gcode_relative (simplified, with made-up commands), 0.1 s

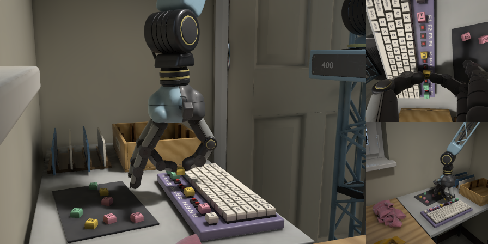R 650 -49 67, -5 2 -100, 93 -37 -5, 10, tips 0 -18 158, 30 95 176, 0 15 160, -30 95 176. Base. Camera 1053 587 306, -53 -82 -18, -84 54 0

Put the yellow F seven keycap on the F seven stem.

G91 G1 X-1.7 Y1.1 Z-0.2 A0.0 B0.2 C1.5 S0.0
